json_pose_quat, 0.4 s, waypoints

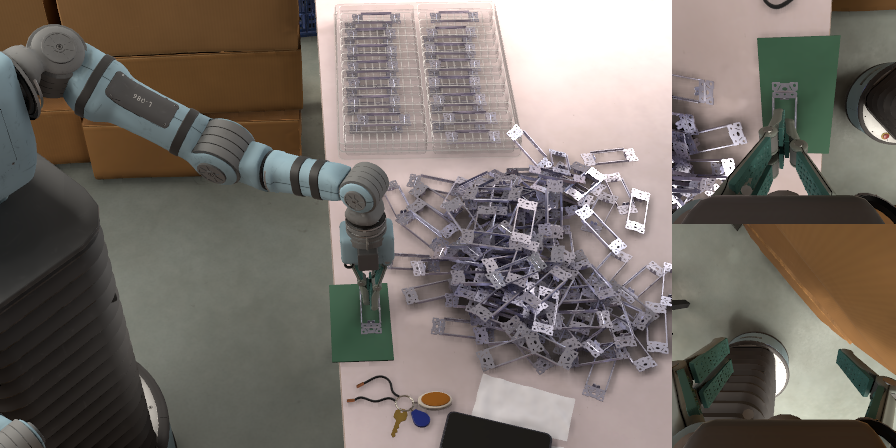R 454 -212 -9, 0 0 -100, 0 -100 0, 120. L 535 394 39, 11 -4 -99, -72 -69 -5, 0. Camera 1237 -452 1420, -45 50 -74, 74 67 -1
{"right": {"position": [0.454, -0.212, -0.009], "rotation": [0.000, 1.000, 0.000, 0.000], "gripper": 0.120}, "left": {"position": [0.535, 0.394, 0.039], "rotation": [0.001, -0.917, 0.395, -0.058], "gripper": 0.000}}

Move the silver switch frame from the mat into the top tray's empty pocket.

{"left": {"position": [0.536, 0.393, 0.025], "rotation": [0.004, -0.915, 0.399, -0.055]}}
